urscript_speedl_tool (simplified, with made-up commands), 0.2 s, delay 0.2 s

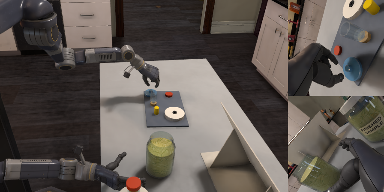R -18 766 672, 86 3 50, 50 0 -86, 96, tips 15 -24 116, 21 118 117, 4 118 118, -13 119 114, -28 115 94. L 61 791 1260, 13 92 37, -94 0 34, 15, tips 15 -26 125, 15 -68 125, 6 -44 74, -10 -40 66, -22 -39 59. Base. Camera 856, 1 57 82, 100 -2 0

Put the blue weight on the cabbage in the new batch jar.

right: speedl(in_tool([0.000, 0.000, 0.000, 0.00, 0.00, 0.00]), a=5)
right: rq_move(0)
right: set_thumb([0.000, 0.000, 0.000])
right: set_index([0.000, 0.000, 0.000])
right: set_middle([0.000, 0.000, 0.000])
right: set_ring([0.000, 0.000, 0.000])
right: set_little([0.000, 0.000, 0.000])
left: speedl(in_tool([0.035, 0.004, 0.048, 0.00, 0.00, 0.00]), a=5)
left: rq_move(239)
left: set_thumb([0.000, -0.022, 0.000])
left: set_index([0.000, 0.011, 0.000])
left: set_middle([0.000, 0.000, 0.000])
left: set_ring([0.000, 0.000, 0.000])
left: set_little([0.000, 0.000, 0.000])
set_base([0.000, 0.000, 0.00])
